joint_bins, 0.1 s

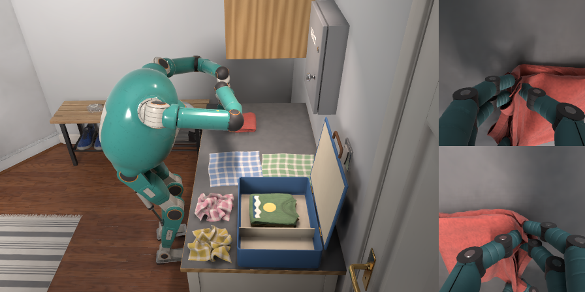R joints 99 32 -73 109 72 -85 -72, 413 57 49, 15 12 -98, -98 18 -13, 0, tips 0 4 142, 12 21 144, -12 11 150. L joints 68 62 -43 125 -107 95 59, 431 178 48, 12 -8 -99, 97 -20 14, 5, tips 0 16 146, 12 -4 147, -12 -8 147. Torso joints 421. Base. Camera 200 -1671 1187, 7 80 -59, 99 -12 -4

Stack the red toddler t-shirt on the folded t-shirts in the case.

134 130 127 129 133 129 129 0 128 128 128 128 128 128 128 128 128 131 129 130 129 132 131 129 0 128 121 126 128 133 126 128 133 126 127 128 128 128
